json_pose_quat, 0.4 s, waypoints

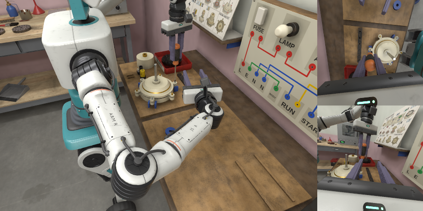R 426 -175 208, 28 96 -6, 96 -28 1, 56. L 425 -11 204, 0 0 -100, -98 -22 0, 29. Base. Camera 68 -761 649, 25 70 -67, 94 -35 -2
{"right": {"position": [0.426, -0.175, 0.208], "rotation": [0.409, -0.580, -0.439, -0.551], "gripper": 0.056}, "left": {"position": [0.425, -0.011, 0.204], "rotation": [0.001, 0.780, -0.626, 0.002], "gripper": 0.029}, "base": [0.000, 0.000, 0.000]}

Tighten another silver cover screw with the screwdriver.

{"right": {"position": [0.427, -0.175, 0.208], "rotation": [0.411, -0.581, -0.440, -0.547]}, "left": {"position": [0.425, -0.010, 0.201], "rotation": [0.000, 0.699, -0.715, 0.001], "gripper": 0.000}}
